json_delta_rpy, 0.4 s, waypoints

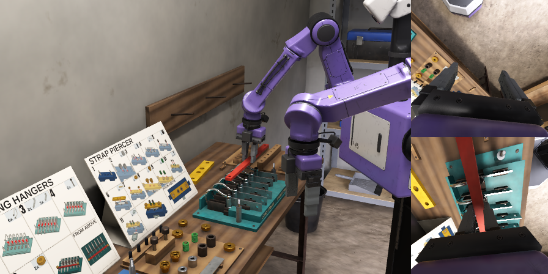R 396 -325 130, 4 -5 -100, -75 66 -7, 22. L 480 284 261, 0 0 -100, 0 100 0, 94. Base. Camera 926 1198 759, -22 -92 -32, -97 24 -2

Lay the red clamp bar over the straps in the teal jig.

{"right": {"position": {"x": -0.7, "y": 84.1, "z": -9.4}, "rotation": {"roll": 0.5, "pitch": 0.0, "yaw": 0.5}, "grip": 0.13}, "left": {"position": {"x": -0.4, "y": 0.5, "z": -0.2}, "rotation": {"roll": -0.1, "pitch": 0.0, "yaw": 0.0}}}
